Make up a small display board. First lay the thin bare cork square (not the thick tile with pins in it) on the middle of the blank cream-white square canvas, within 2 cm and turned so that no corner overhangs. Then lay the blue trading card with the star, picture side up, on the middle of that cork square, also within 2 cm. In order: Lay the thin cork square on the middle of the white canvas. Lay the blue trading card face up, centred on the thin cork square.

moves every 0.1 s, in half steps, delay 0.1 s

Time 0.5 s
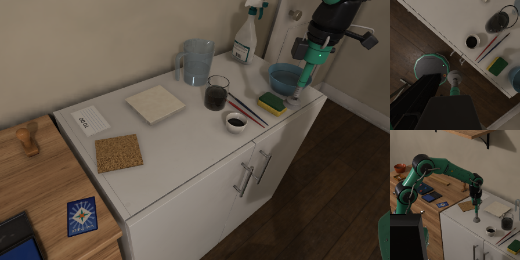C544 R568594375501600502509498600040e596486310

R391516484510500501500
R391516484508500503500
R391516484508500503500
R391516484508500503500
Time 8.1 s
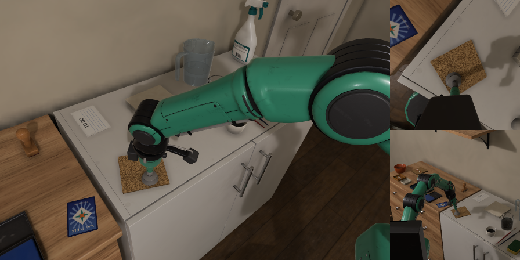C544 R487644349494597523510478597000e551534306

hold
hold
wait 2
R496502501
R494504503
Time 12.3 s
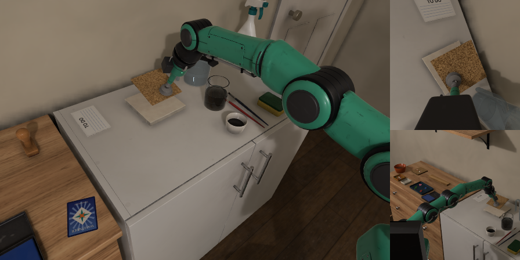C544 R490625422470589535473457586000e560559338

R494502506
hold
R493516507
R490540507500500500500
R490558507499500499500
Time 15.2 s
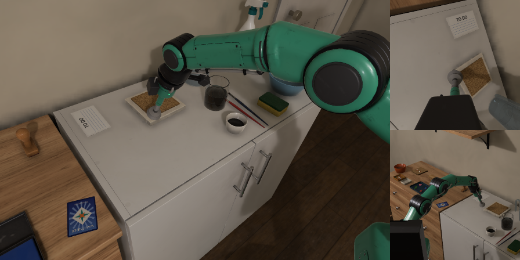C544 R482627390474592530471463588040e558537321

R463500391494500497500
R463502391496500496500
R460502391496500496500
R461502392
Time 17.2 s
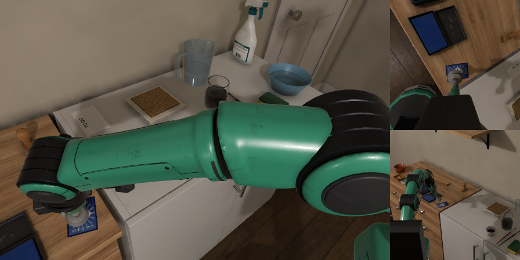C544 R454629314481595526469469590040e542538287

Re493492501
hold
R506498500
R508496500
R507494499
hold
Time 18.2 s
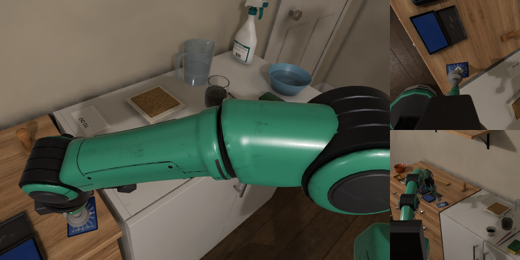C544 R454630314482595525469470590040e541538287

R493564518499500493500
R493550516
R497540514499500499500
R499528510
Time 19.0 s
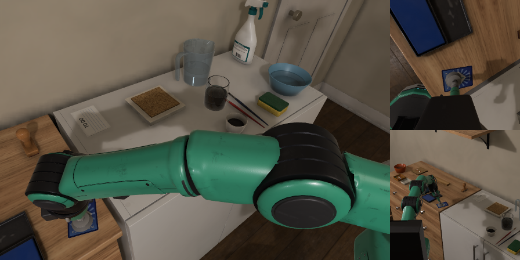C544 R452644318486596524468472591040e536551290

R504502501501500501460
hold
hold
R503502500
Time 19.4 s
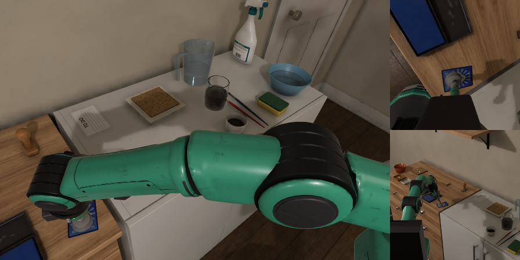C544 R452644318485596525468472590000e536550290

hold
hold
hold
hold
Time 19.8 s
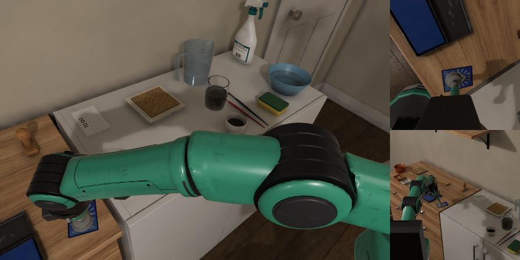C544 R452644318486596524468472591000e536551290

R506476494
R511448489
R516418496500498503500
R523410511499494504500
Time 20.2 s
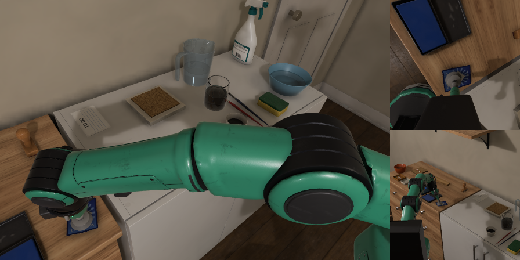C544 R454635316484596524468472590000e539543289

R528428548500492503500
R532456581500490503500
R530482602501490504500
R528490608504490504500
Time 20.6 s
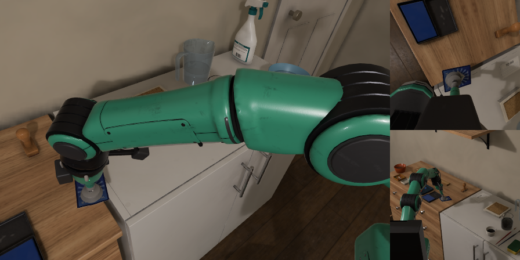C544 R460624331480596522462472588000e546533296

R528496608507490504500
R528496605507490504500
R528496605507490504500
R528496608508488506500
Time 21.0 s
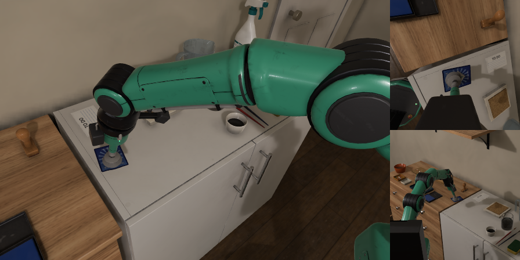C544 R466624353476594524456468584000e550533305

R528496608508490506500
R528496605508490506500
R528496605508490506500
R526496606510490507500
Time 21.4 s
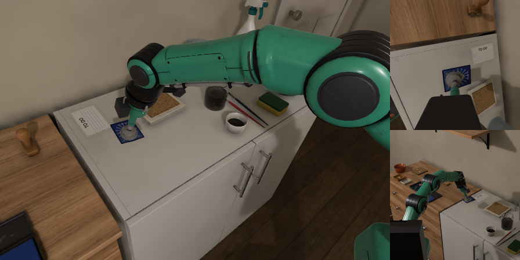C544 R472623375471592526451463579000e554535315

R526496606511490506500
R528494605511490506500
R528496605511492506500
R526496603513492504500
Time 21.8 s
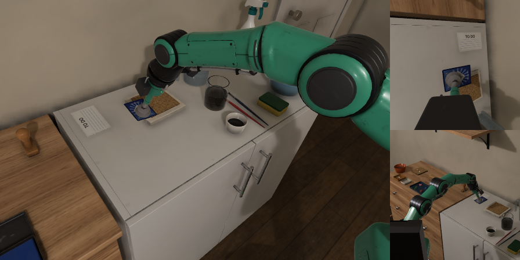C544 R477623398466589529447456573000e557541326

R525496596513492504500
R523496586510492504500
R518498572508494503500
R514498559508496503500
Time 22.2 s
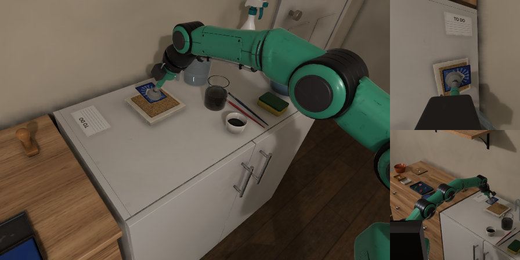C544 R482622416463587533444451566000e560552334

R508498542507498504500
R507496530506498503500
hold
R501498504
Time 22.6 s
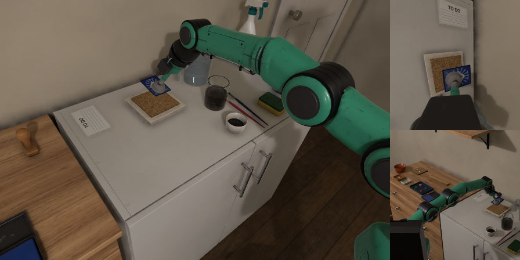C544 R484622423461585535443448564000e561557338

hold
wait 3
R497500500
R496500499
hold
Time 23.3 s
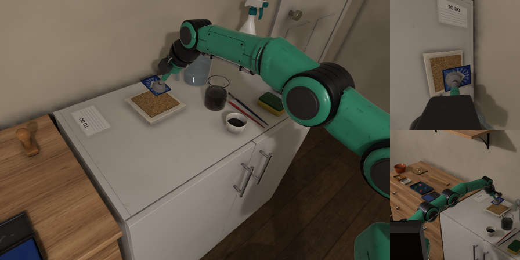C544 R484622423461585535443448564000e560558337

hold
hold
R500526500499498501500
R501552499497498500500
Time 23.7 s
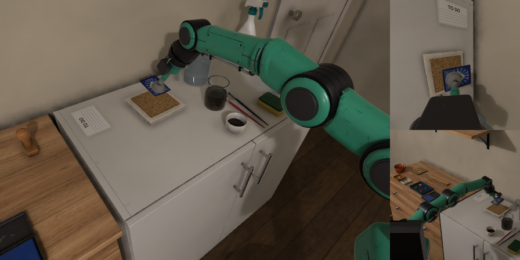C544 R483624422461585534443448564000e560559338

R503562500
R500548503500500500500
R499540501499500499500
R499532501
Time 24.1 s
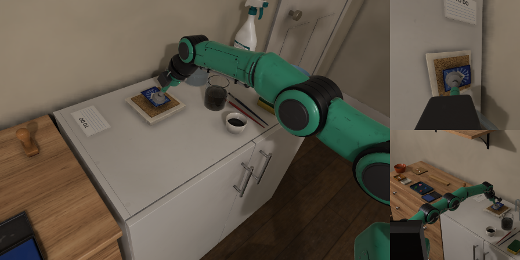C544 R484635422462587532442451565000e560568339

R499518501
R499506501501500501530
hold
hold
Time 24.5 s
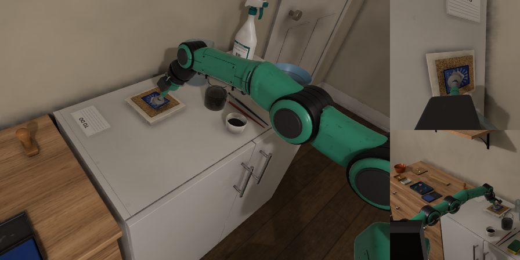C544 R483638422462587532442451565000e560570339

hold
R501502499
hold
hold
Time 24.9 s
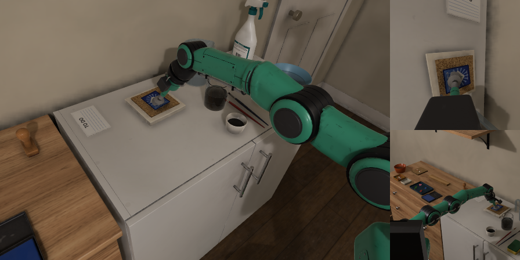C544 R483638422462587532442450565040e560570339

hold
R503498497
R506494494
R507490493
R509488492
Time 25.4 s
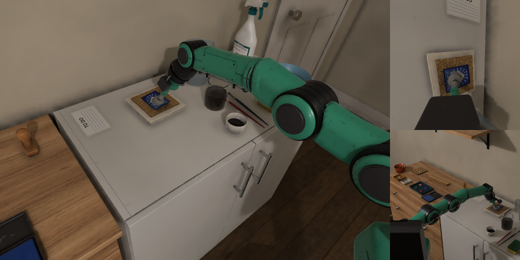C544 R484636422462587532442450565040e560565339

R507484493
R504482496
R501482499
R501484499
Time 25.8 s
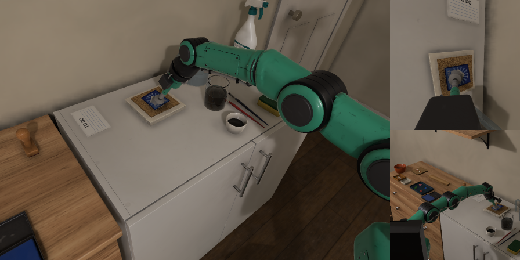C544 R485634421462587532442451565040e561561338

hold
R501494499
hold
hold
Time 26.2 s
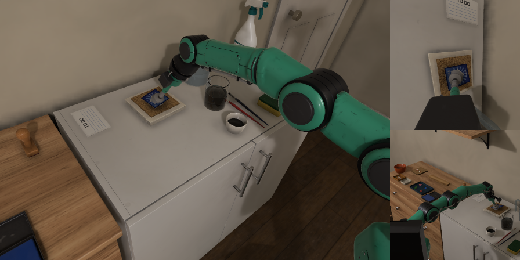C544 R485633421462587532442451565040e561561338

hold
hold
R504496499
hold
hold
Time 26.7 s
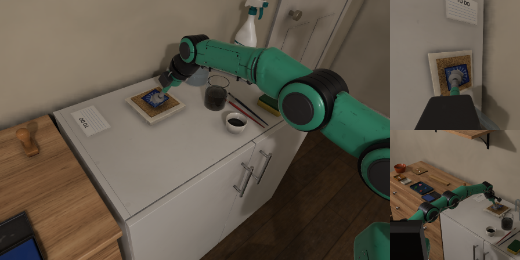C544 R485633421462587532442451565040e561560338

hold
R507494496
R514490494
R517486494
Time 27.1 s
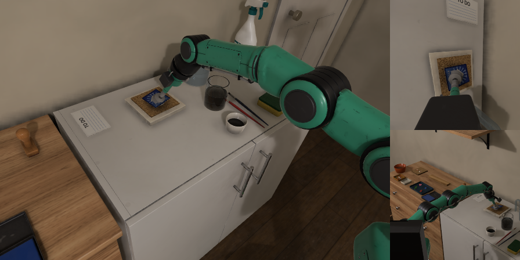C544 R486632421462587532442451565040e561557338

R516490496
R510494496
hold
hold
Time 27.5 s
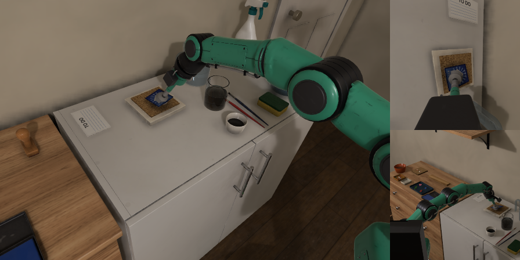C544 R488631420462587532442450565040e562554337

hold
hold
R503496500507486496500
R503494503514474489500
R501492504516468487500
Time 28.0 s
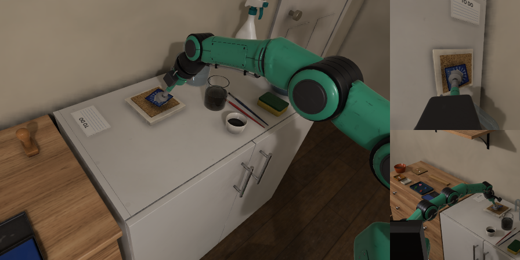C544 R488630421462587533435450557040e563554337

R500492503516468487500
R500492503516468487500
R499490501516468487500
R499490501514468486500
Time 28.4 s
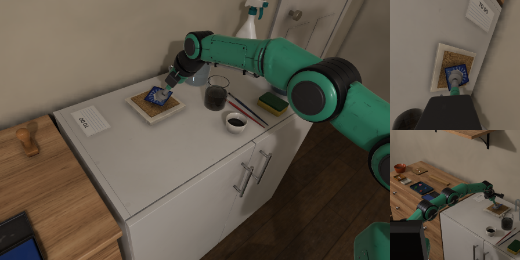C544 R488629421463586534419452534040e562555337

R497488503514468486500
R496490501516468487500
R494490500516470487500
R494488500516470487500
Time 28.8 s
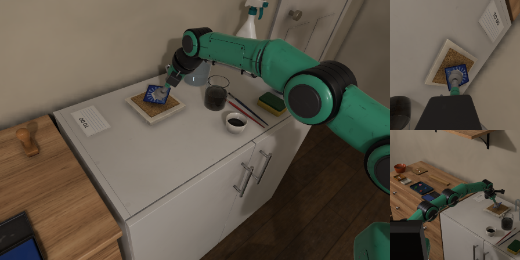C544 R486628422464587534409458508040e561557337

R493490499514468486500
R493490499514468486500
R493492499513470487500
R494498500509482494500
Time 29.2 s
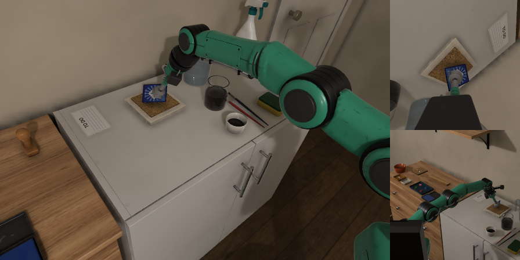C544 R485626422464587535407468483040e560559337

R499508499
R501508499
R501504499500500500500
R501502499
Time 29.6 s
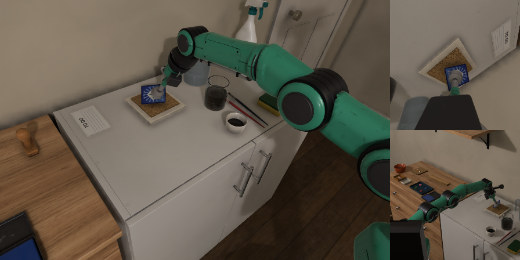C544 R484628422464586535407469480040e560561338

hold
hold
hold
R508498500
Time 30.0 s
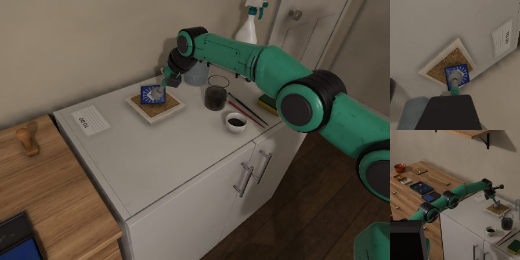C544 R484628422464586535407469480040e560561338

R514498503
R516496504
R513498504
R508498503
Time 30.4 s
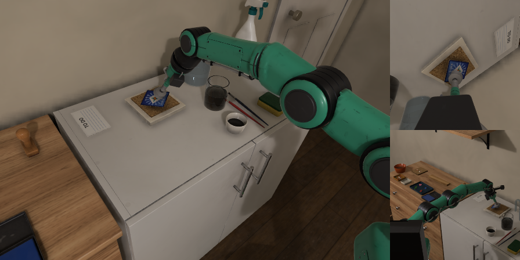C544 R487628423464586535407469480040e561559338

R506498500
hold
hold
R500496503
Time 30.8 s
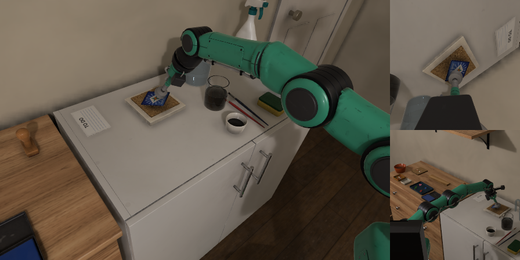C544 R487628424464586535407469480040e561559338

R497492508501500501500
R496490513503500503500
R497488511504500504500
R503488509
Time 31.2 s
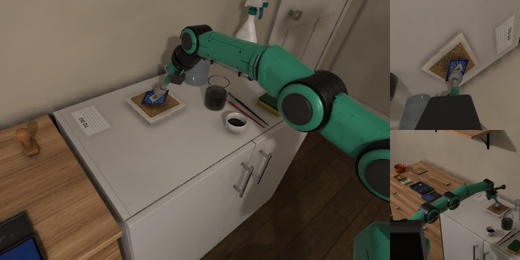C544 R486627426463585536407468480040e561562339

R508486506
R513488504
R513490502
R508492500
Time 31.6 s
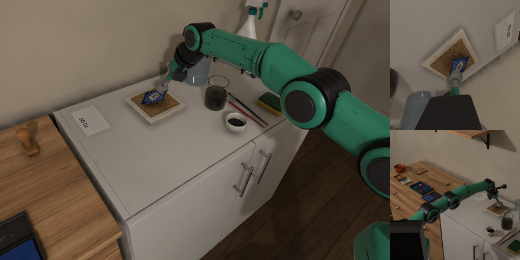C544 R488625427462585537408468480040e562560339

R504496499
hold
hold
R506474480499500499500
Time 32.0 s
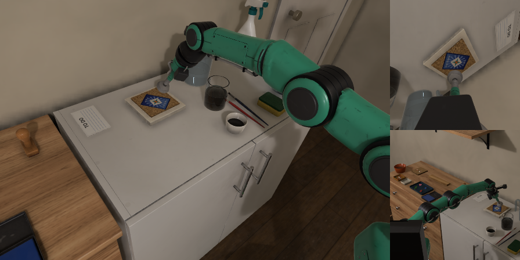C544 R488625428462585537408468480040e563559339

R512448460496500496500
R515424441494500494500
R519426428492500494500
R519426425492500494500
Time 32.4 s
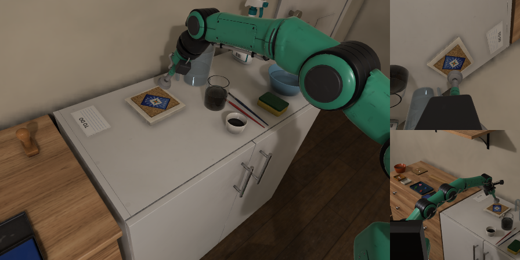C544 R491612417465587534407470481040e565541333

R519436428490498493500
R516448436492498494500
R513460448493500496500
R510472462496500496500
